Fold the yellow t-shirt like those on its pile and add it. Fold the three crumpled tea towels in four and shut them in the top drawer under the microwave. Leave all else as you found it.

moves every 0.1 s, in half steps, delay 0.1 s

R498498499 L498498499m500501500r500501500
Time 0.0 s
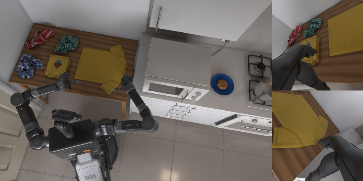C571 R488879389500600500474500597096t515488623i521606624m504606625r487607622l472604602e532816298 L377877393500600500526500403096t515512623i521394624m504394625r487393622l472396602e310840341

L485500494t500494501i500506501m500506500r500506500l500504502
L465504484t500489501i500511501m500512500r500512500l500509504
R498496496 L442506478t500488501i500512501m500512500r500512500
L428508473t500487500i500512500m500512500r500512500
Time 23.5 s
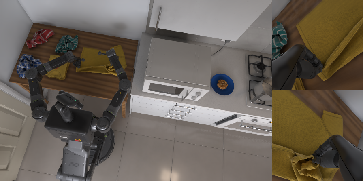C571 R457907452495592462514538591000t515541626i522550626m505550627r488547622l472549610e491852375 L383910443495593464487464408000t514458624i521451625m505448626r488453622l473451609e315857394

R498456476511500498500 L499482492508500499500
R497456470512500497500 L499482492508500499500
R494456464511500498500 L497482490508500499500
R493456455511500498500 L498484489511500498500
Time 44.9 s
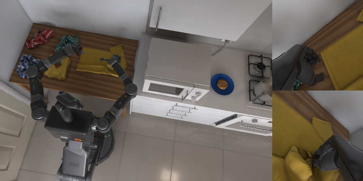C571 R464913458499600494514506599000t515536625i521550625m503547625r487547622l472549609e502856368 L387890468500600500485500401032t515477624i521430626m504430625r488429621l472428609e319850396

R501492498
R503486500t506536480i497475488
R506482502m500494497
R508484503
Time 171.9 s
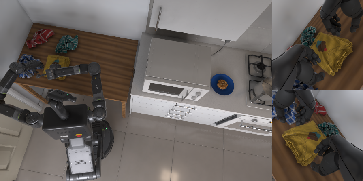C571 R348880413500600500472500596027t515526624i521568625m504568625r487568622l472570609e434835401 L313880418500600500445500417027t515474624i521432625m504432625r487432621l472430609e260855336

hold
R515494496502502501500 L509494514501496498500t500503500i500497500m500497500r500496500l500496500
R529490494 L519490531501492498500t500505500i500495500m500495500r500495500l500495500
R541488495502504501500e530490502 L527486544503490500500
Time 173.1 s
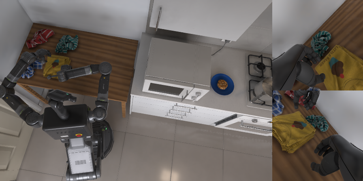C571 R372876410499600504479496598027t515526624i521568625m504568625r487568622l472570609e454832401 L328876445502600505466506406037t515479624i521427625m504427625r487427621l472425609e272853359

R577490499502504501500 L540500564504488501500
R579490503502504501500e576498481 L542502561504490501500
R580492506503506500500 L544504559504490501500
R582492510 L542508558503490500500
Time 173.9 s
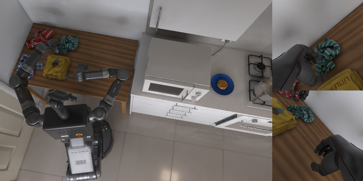C571 R404873414499600508486492599027t515526624i521568625m504568625r487568622l472570609e485834393 L344879470502600509480509403037t515479624i521427625m504427625r487427621l472425609e294851378

R563496516500504500500 L527514537503494500500
R555496513502504501500e549508464 L524514532503494500500
R546498511 L518512526503494500500
R527498507503502500500 L512506514
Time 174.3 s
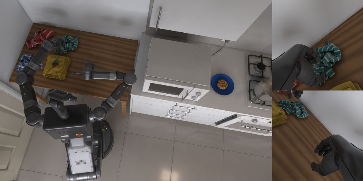C571 R417873418499600508489492599027t515526624i521568625m504568625r487568622l472570609e498837385 L350882478502599510484510402037t515479624i521427625m504427625r487427621l472425609e303852383

hold
hold
R497496498
hold
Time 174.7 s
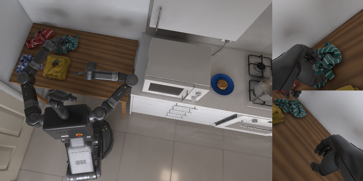C571 R419873419499600509489491599027t515526624i521568625m504568625r487568622l472570609e501838382 L351883480502599510485510402037t515479624i521427625m504427625r487427621l472425609e306852384

hold
hold
R497496498 L497496498
hold
hold
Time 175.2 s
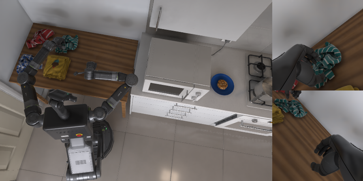C571 R419873419499600509489491599027t515526624i521568625m504568625r487568622l472570609e501838383 L351883480502599510485511402037t515479624i521427625m504427625r487427621l472425609e306852384

hold
L497512500497490500500t500497500i500502500m500503500r500503500l501504500
L494526505496480499500t500496500i500501500m500501500r500504500
L493538510493474500500t501484497i500507499m500504499l500503500
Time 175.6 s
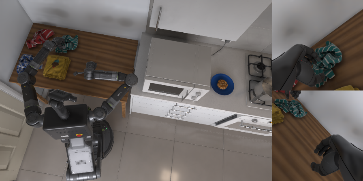C571 R419872418499600509489491599027t515526624i521568625m504568625r487568622l472570609e501838383 L351884480501600509490509401035t515478624i521428625m504429625r487428621l472427609e306852384

L490540510493470500500t500498500i500503500m500502500
L493546510493464500500t501490498i500505499m500504499
L492548507493462500500t499506502i500499501m500500501
L496550502493466500500
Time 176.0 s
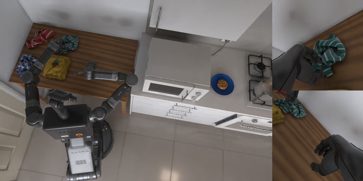C571 R419872419499600509489491599027t515526624i521568625m504568625r487568622l472570609e501838383 L349894482500600504512504401021t516468623i521433624m504432625r487431621l472429609e312854386

L497554498493474500500t499507501
L498556496496484499500t500503500
L498552493
L498544493
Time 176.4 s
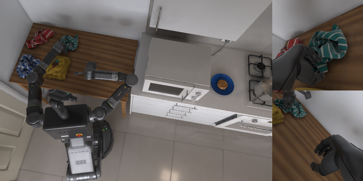C571 R419872419499600509489491599027t515526624i521568625m504568625r487568622l472570609e501838383 L349905482500600500529500404029t515475624i521431626m504431626r487431621l472429609e318859388

L498532496e500512497
L498524496
L500518497
L500514497
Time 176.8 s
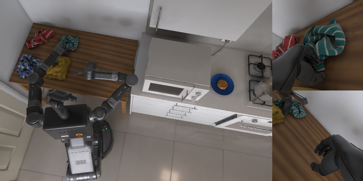C571 R419872418499600509489491599027t515526624i521568625m504568625r487568622l472570609e501838383 L349912482500600500528500404029t515475624i521431626m504431626r487431621l472429609e318862387

L498510499
hold
L500504497m500500499
hold
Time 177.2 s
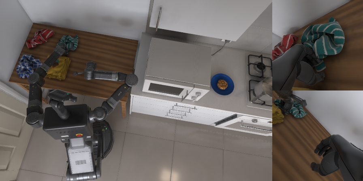C571 R419872418499600509489491599027t515526624i521568625m504568625r487568622l472570609e501838383 L349914482500600500528500404029t515475624i521431626m504431625r487431621l472429609e318863387

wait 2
L498500499t500495500i500506500m500503501r500505500l500505500
L497500500
L497500500t500495500i500506500m500504501r500505500l500505500
L497500500t500496500i500506500m500505500r500505500l500505500
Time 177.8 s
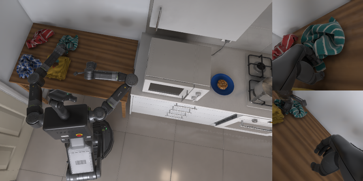C571 R419872418499600509489491599027t515526624i521568625m504568625r487568622l472570609e501838383 L348914482500600500528500404023t515472624i521435626m504434625r487434621l472432609e319863387

L499502502t500496500i500506500m500505500r500505500l500505500
L499502502t500496500i500507500m500505500r500505500l501505500
L497502500t500496500i500507499m500505500r500505500l501505500
L496502502t500496500i500507499m500504500r500505500l500505500
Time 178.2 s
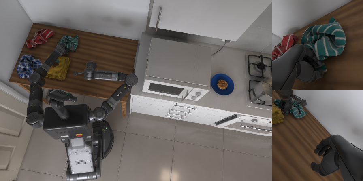C571 R419872418499600509489491599027t515526624i521568625m504568625r487568622l472570609e501838383 L348914483500600500528500404012t515467624i521442626m504439625r487440622l472438609e320863388

L496502502t500495500i500507499m500504500r500505500l500505500
L497502500t500495500m500504501r500505500l500505500
L497502500t500494500i500505499m500504501r500505500l500505500
L499502502t500494499i500504499m500504500r500505500l500505500
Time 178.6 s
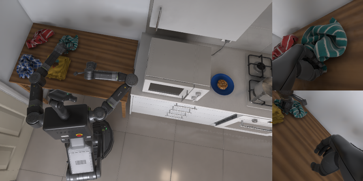C571 R419872418499600509489491599027t515526624i521568625m504568625r487568622l472570609e501838383 L348914484500600500528500404001t515463625i521449625m504445625r487446622l472445609e321863388

L499502502500500500500t500492499m500505500r500505500l500505500
L498502499m500505500
Lt501492499m500505500
Lt501490497i499504499m500502499
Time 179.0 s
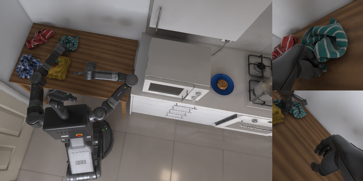C571 R419872418499600509489491599027t515526624i521568625m504568625r487568622l472570609e501838383 L348914485500600500528500404000t514461626i521451625m504450626r487452622l472451609e322863388

Lt503476490i498512495m500505497
Lt505464481i497520491m501508495
L497500498t506462478i498522489m501509495
L497490498t507463479
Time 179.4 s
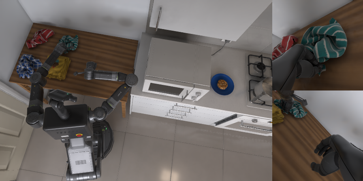C571 R419873418499600509489491599027t515526624i521568625m504568625r487568622l472570609e501838383 L348915485500600500528500404000t513456624i521451625m504452625r487453622l472451609e322863388

L500478497
L502468497
L502462497i497522489
L502460497
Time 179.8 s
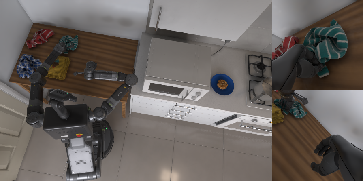C571 R419873419499600509489491599027t515526624i521568625m504568625r487568622l472570609e501838383 L348912485500600500528500404000t515455624i522450626m507452625r487453622l472451609e322862388

L502462497
L502468497
L502472497t501492497i499506498m497500499r500496500l500496500
hold
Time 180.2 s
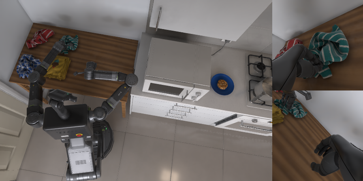C571 R419872418499600509489491599027t515526624i521568625m504568625r487568622l472570609e501838383 L349904484500600500528500404000t515454624i522449626m507452625r487453622l472451609e322858388

Lm498501499
L497498498t501494498i499505498
Lt501496498i499504498m500501500
Lt500499499i499501499m500499500
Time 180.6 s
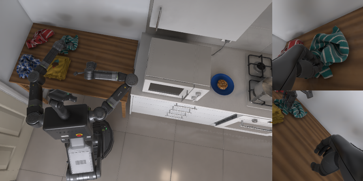C571 R419872419499600509489491599027t515526624i521568625m504568625r487568622l472570609e501838383 L349903484500600500528500404000t514455624i522449626m504450625r487449622l472447609e322857389

Lt500501499i500499500
Lt501499499
Lt501497499
Lt501495499i500499500m500501500
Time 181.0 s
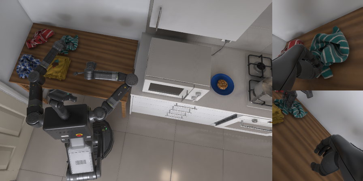C571 R419872419499600509489491599027t515526624i521568625m504568625r487568622l472570609e501838383 L349902484500600500528500404000t513459624i521451625m504450625r487449622l472447609e322857389

hold
Lt501496499
Lt501498499i501498500
hold
hold
Lt501496499
hold
hold
Lt501497499
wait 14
L500500497t501498499i501494502m500499500r500499500l500499500
L501504498502500501500t500506500i501489502m500492501r500492501l499493501
L503506500504500501500t500516500i501482501m500481502r500483501l499485501
L503508500t500520500i500481500m500481500r500480500l501483500
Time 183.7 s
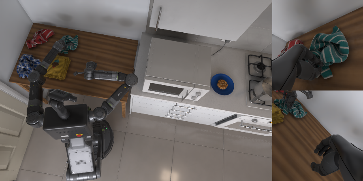C571 R419872418499600509489491599027t515526624i521568625m504568625r487568622l472570609e501838383 L349903485500600501528501404001t514461624i523445627m504445626r487444622l471443610e322858389

L502510501504500501500i499485498r500487499l501489499
L502512501l501492499
L503512500504500501500t501502500i499497499m500498500
L501512498504500501500
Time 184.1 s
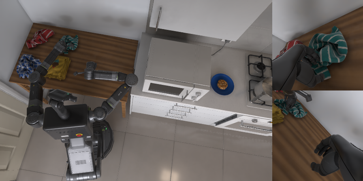C571 R419872419499600509489491599027t515526624i521568625m504568625r487568622l472570609e501838383 L350906485499600503528503404035t514479624i522428626m504429625r487428622l472428609e322859388

L500514497
L497518498i500501500
L497518498t501499501i499501500
L498518499
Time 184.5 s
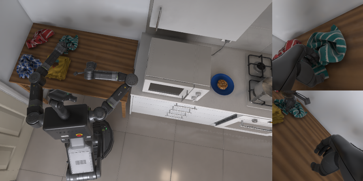C571 R419872418499600509489491599027t515526624i521568625m504568625r487568622l472570609e501838383 L350910486499600505528505404036t514479624i522428625m504429625r487428622l472426609e321861388

L500516497
L500518497e504502501
L498516496
L497512498
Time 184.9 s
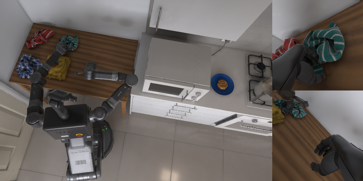C571 R419873418499600509489491599027t515526624i521568625m504568625r487568622l472570609e501838383 L350914486499600505528505404034t515478625i521428625m504429625r487428622l472426609e322863388

Li501500500
L500504497
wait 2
L498504499t500494500i500505500m500505500r500505500l500505500
L497504500
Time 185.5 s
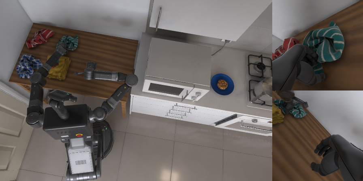C571 R419872418499600509489491599027t515526624i521568625m504568625r487568622l472570609e501838383 L350914486499600505528506404034t515478625i521429625m504429625r487428622l472426609e322863388

L499504502t500494500i500505500r500505500l500505500
L497504500t500494500i500505500m500505500r500505500l500505500
L497504500i500505500r500505500l500505500
L497504500t500495500i500505500m500504501r500505500l500505500
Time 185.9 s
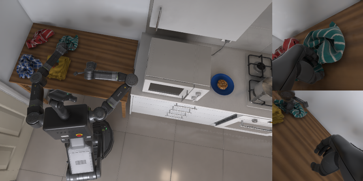C571 R419873418499600509489491599027t515526624i521568625m504568625r487568622l472570609e501838383 L350914487499600505528506404022t515471625i521434625m504434625r487434622l472432609e323863388

L497504500t500494500i500506500m500504501r500505500l500505500
L497504500t500494499i500506499m500505500r500505500l500505500
L497506500t500494500i500506500m500505500r500505500l501505500
L497506500t499494500i500506500m500505500r500505500l501505500
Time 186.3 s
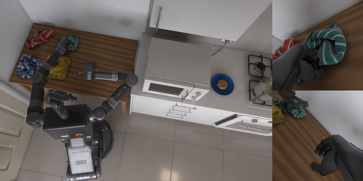C571 R419872418499600509489491599027t515526624i521568625m504568625r487568622l472570609e501838383 L349914488498600506528506404011t516465625i521440626m504439625r487441622l472439609e325863388

Li500505500m500505500r500505500l500505500
L498506499t499493500i500507500m500505500r500506500l500505500
L497506500t500492499i500507499m500505500r501506500l500505500
L497506500t500492499i500508498m500505500r501506500l500505500
